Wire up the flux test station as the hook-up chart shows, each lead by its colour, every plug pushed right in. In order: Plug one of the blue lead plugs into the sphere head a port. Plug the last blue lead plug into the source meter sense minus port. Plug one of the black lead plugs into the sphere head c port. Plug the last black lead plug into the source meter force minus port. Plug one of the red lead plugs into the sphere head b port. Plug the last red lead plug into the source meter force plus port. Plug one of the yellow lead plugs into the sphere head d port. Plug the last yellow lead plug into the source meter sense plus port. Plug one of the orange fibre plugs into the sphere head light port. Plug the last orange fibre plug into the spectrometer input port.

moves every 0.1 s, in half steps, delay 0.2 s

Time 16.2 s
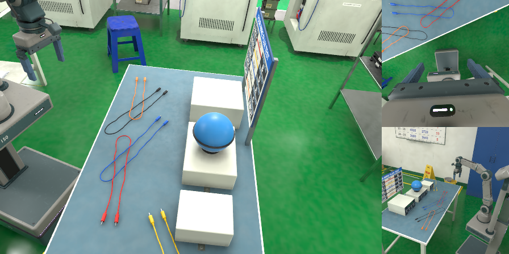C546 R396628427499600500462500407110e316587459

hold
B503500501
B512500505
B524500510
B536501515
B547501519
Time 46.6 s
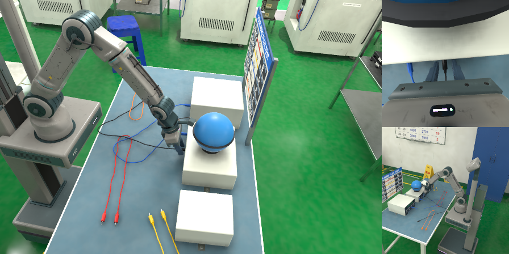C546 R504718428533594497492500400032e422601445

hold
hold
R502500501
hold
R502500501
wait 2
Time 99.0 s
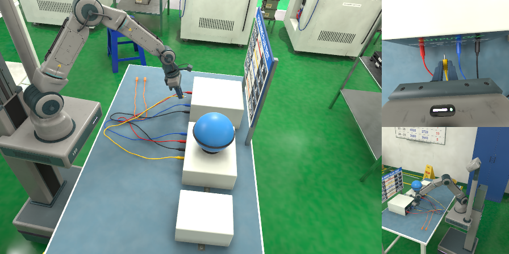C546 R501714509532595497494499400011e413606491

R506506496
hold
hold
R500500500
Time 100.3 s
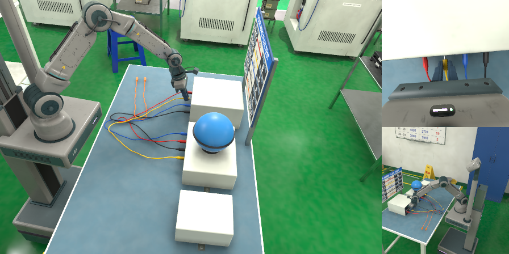C546 R509718512532595496492499400011e420612494

R526500497
hold
R521500499501500494500
R514500498
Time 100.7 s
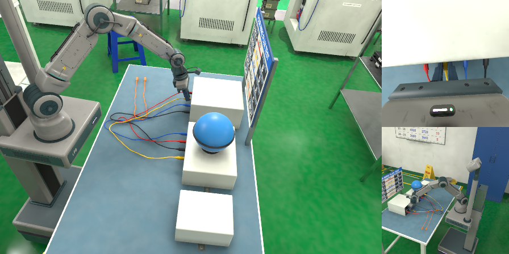C546 R510718512529596496492499400011e422614494

R510500498
R507500499
R505500498
hold
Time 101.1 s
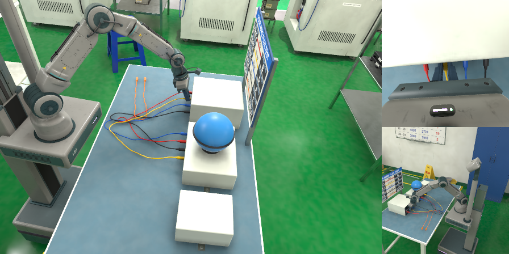C546 R510718512530595497491499400011e422613494

R507500499
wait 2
R512500499500500496500
R517500497499500493500
R523500498500500491500
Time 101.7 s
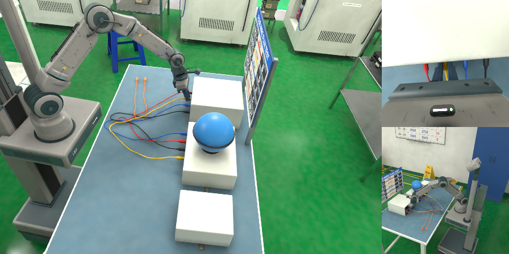C546 R510719512531595497491499400011e421613494

R528500498501500489500
R528500498
R526500497
R519500498
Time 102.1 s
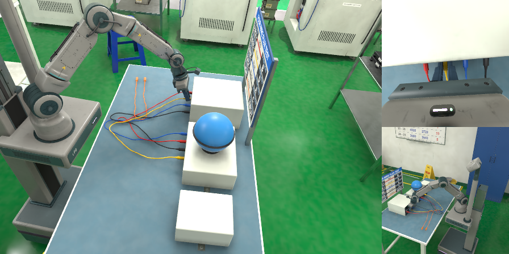C546 R510719512532595496491499400011e421614494

R510500498
R507500499
R505500498
R505500498498500495500
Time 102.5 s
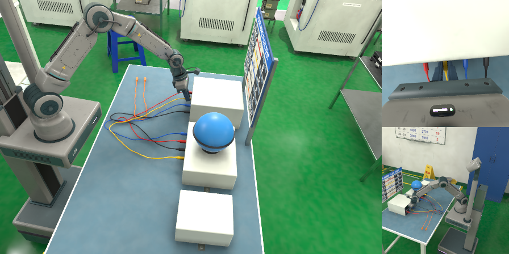C546 R510719512533594497491500400011e421613494

R505500498
hold
hold
R513500497501500503500
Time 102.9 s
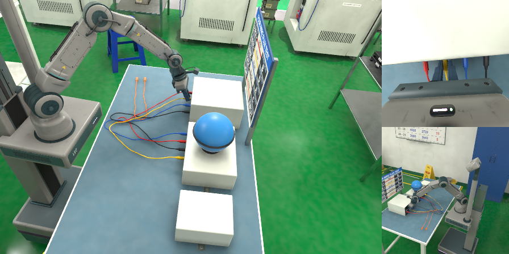C546 R510719512535594497491500400011e420613495

R520498497501500507500
R526498497503500508500
R529498497501500507500
R526498497
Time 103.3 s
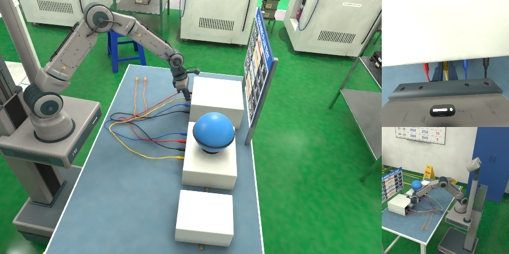C546 R511718512531595497491499400011e422613494

R524500497
R513500497
R503500499
R498500499
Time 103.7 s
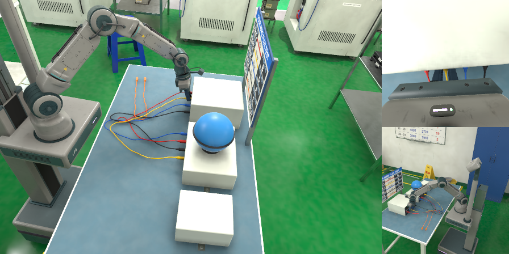C546 R511718511525597497491499400011e425615493

R498500499
R498498499
R498498499500500500500
hold
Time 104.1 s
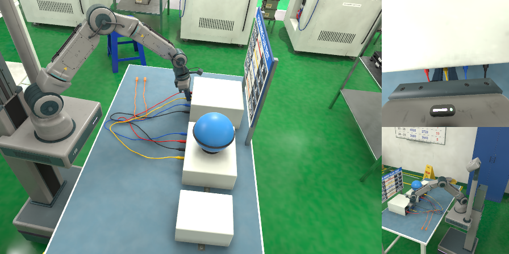C546 R511718511528596497491500400011e423614493

hold
R498498499500500500521
hold
hold
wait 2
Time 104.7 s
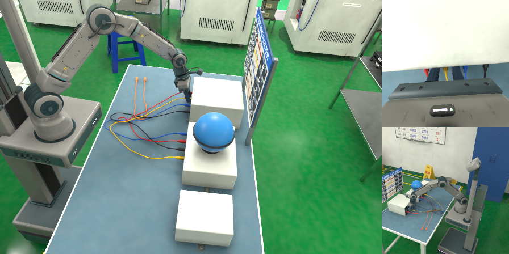C546 R511718511528596498492500400032e423614492

hold
R492482503e485492508
R482464504498498499500e473480504
R468454515498488499500
R457458523500474500500
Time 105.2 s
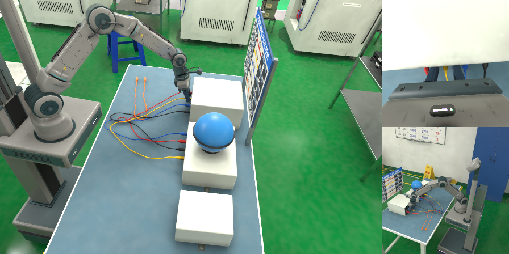C546 R511717511528596497492500400032e422613493

R450470533500466500500
R446482535500462500500
R446496540500460500500
R446500540500460500500
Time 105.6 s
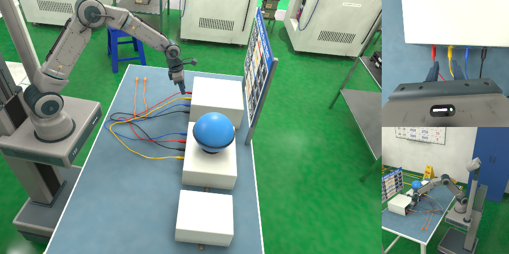C546 R504709515528596501504499400032e414606490

R446502540500460500500
R445502542500460500500
R446502540500462500500
R443502541500462500500
